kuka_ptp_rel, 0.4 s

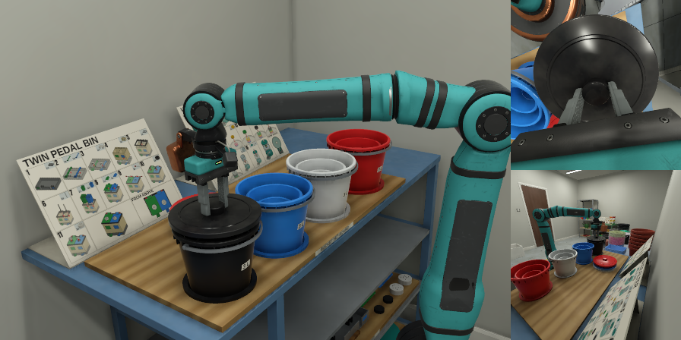R joints -30 -11 103 0 88 37, 481 241 211, 0 0 -100, 13 99 0, 42. Camera -248 1043 722, 56 -74 -37, -80 -59 -4

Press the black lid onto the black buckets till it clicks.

PTP_REL {A1 -0.07, A2 -0.06, A3 1.13, A4 0.00, A5 -1.07, A6 0.07}
GRIP(27.8)
